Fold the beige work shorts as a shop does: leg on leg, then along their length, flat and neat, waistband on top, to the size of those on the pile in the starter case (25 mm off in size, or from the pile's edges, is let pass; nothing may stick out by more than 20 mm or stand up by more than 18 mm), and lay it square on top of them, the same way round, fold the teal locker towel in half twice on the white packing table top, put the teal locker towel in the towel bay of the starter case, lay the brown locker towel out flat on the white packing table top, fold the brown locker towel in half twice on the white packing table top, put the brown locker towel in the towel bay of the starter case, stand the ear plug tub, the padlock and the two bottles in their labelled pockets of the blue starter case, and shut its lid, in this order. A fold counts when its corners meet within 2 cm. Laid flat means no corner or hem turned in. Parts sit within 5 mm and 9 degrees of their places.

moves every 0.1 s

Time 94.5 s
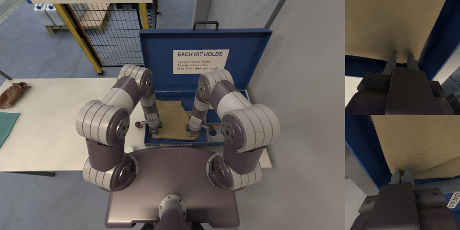C562 R530707326502600500502500600014e531581319 L472707330498600500498499400034e470580324 E500562

R498490501500500494500 L500488506501500507500
R496489499500500494500 L500486507501500507508
R493492496 L499488513501500505500
R490494495 L498490519500500502508
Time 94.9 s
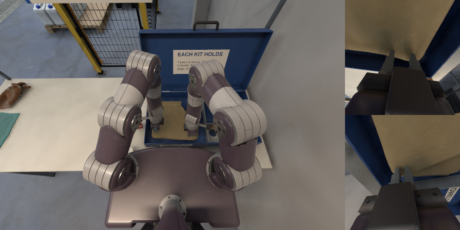C562 R527703325509600500502500600014e524576323 L472701335490599500498500400050e477575331 E500562

R489496496 L498494521
R489498496 L499497521
R490499497 L499497522500500501503
R487500497 L500498524
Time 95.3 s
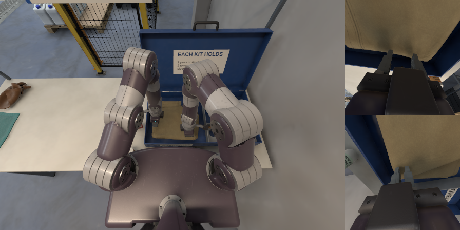C562 R523702324509600500502500600014e519575321 L471700345489599501498501400053e475574333 E500562

R483502496 L501501527499500500503
R482503497 L500505525
R484504497 L499507522
R490505498 L499508514
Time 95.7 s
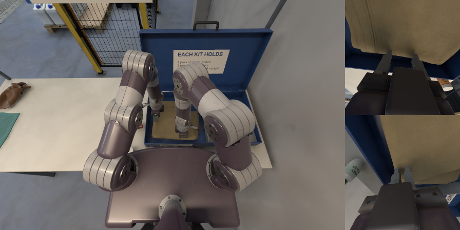C562 R515704323509600500502500600014e512577320 L472703355490599500498500400056e473578335 E500562

R495507499 L501509506
R499509499 L501511502
R500509499 L500512500
R500508499 L500510500
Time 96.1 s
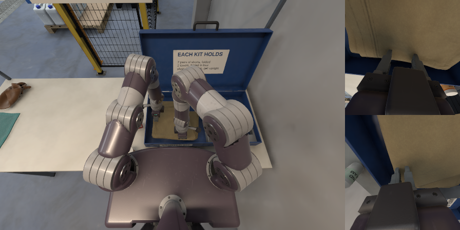C562 R515707323508600500502500600014e511580320 L471708356489599500498500400056e472583337 E500562

R499507500 L500507501
R499504500 L500501502501500500497
R499499499 L500495503
R498494500 L500489505
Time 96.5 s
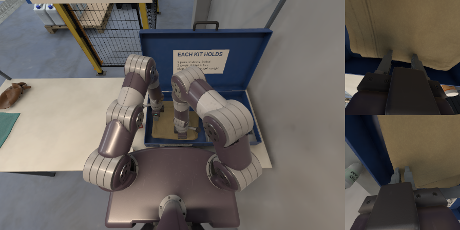C562 R514707323508600500502500600014e511580320 L471707358490599500498500400053e472583338 E500562

R496489500 L500483506500500500492
R494489498 L500483509
R490492498 L500488516500500500491
R486495499 L499492524
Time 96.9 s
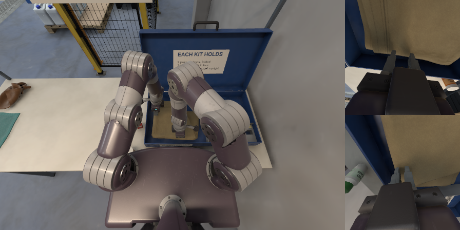C562 R510703323508600500502500600014e508576320 L471701364490599500498500400036e471579337 E500562

R484497500 L499495529500500500493
R482499500 L499498531
R480501500 L499501529501500500493
R481502500 L499504524
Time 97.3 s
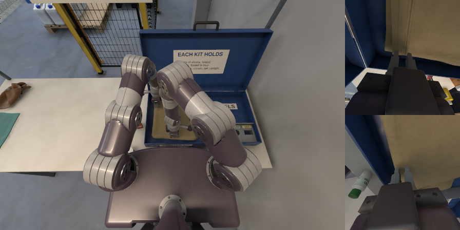C562 R502703323509600500502500600014e501576320 L471701376490599500498500400022e469584339 E500562

R485503499 L499506519
R489504499 L500508513
R495505500500500500500 L501509506
R498506500 L501509502
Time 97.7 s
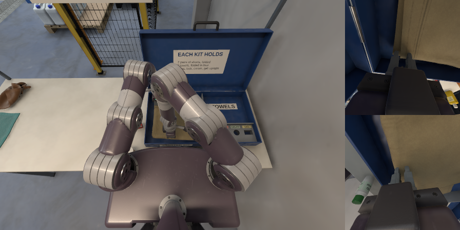C562 R499705323509600500502500600014e497578319 L471705382490599500498500400022e468591340 E500562

R499507500 L501510501
R499508500 L500512500
R499510499 L500513500
R500508499 L500509500
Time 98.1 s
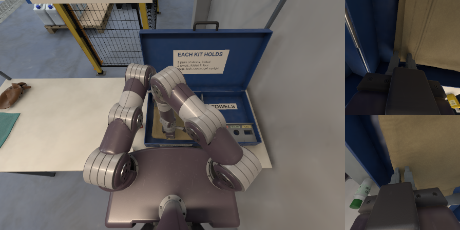C562 R498708324509600500502500600014e496581321 L471709383490599501498500400022e468596342 E500562

L500507499500500500497
L500507500500500500490
L500506500500500500505
L500506501500500500508
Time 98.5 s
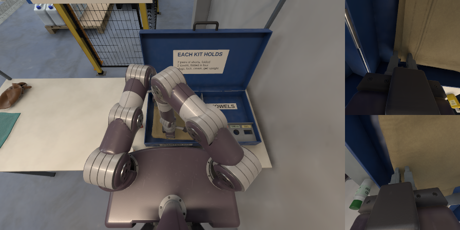C562 R498708324508600501502499600014e496581321 L471709384489599500498500400025e468596343 E500562

hold
hold
hold
R501500499 L500502499
